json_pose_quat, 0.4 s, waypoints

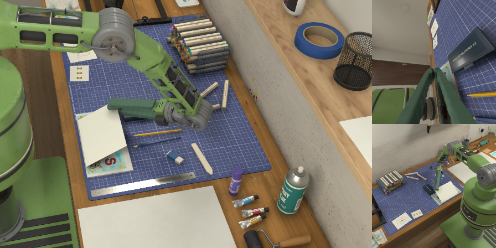R 179 -442 83, 64 68 -37, 0 -48 -88, 0. Camera -1093 -233 1306, 66 -24 -71, -27 -96 8
{"arm": {"position": [0.179, -0.442, 0.083], "rotation": [0.479, -0.809, 0.172, -0.292], "gripper": 0.000}}

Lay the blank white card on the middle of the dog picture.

{"arm": {"position": [0.178, -0.442, 0.080], "rotation": [0.479, -0.810, 0.174, -0.290], "gripper": 0.044}}
